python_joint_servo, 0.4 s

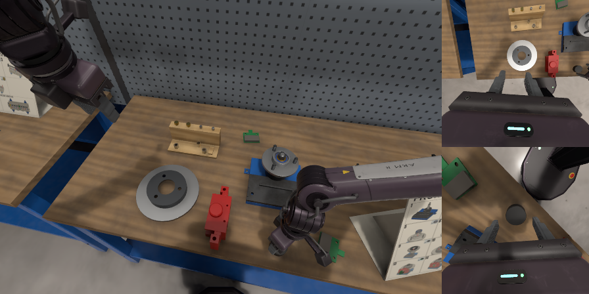R joints 86 48 -124 124 -60 -22 126, 306 -182 70, 0 0 -100, -58 81 -1, 74. L joints 154 53 -121 121 -83 26 -47, 440 233 454, 30 0 -96, -33 -94 -10, 43. Torso joints 864. Base. Head 0 50. Camera 132 0 720, 64 0 -77, 0 -100 0
right.servo_j([1.507, 0.829, -2.162, 2.173, -1.046, -0.389, 2.199])
right.gripper.move(0.074)
left.servo_j([2.679, 0.919, -2.112, 2.115, -1.447, 0.459, -0.829])
left.gripper.move(0.043)
torso.move(0.864)
base.move(0.000, 0.000, 0.000)
head.move(-0.001, 0.879)

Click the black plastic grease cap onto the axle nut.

right.servo_j([1.469, 0.827, -2.172, 2.139, -1.003, -0.408, 2.159])
